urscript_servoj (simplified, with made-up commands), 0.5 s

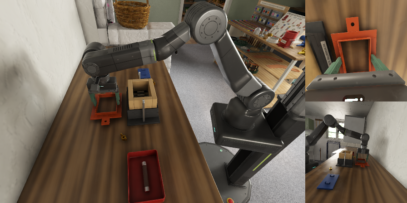R joints -18 54 47 0 79 91, 711 148 38, 0 0 -100, 95 30 0, 90. Torso joints 462. Base. Camera 435 614 502, 11 -74 -67, -98 -17 3
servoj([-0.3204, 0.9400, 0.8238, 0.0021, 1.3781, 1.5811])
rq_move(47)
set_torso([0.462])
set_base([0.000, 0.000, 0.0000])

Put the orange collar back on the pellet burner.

servoj([-0.3233, 0.7895, 0.8017, 0.0016, 1.5487, 1.5842])
rq_move(70)
set_base([0.000, 0.000, 0.0002])
